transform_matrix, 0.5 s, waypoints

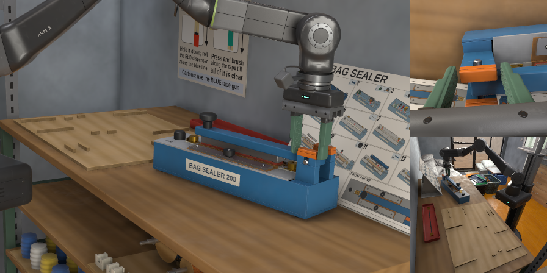R 479 -593 134, 0 0 -100, 4 100 0, 53. Base. Camera -607 -1275 461, 73 64 -24, 67 -75 4
matrix: -0.999 0.044 -0.001 0.479 0.044 0.999 -0.001 -0.593 0.001 -0.001 -1.000 0.134; gripper: 0.053
base: 0.000 0.000 0.000

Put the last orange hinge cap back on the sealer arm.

matrix: -0.999 0.044 0.000 0.478 0.044 0.999 0.000 -0.592 0.000 0.000 -1.000 0.167; gripper: 0.052
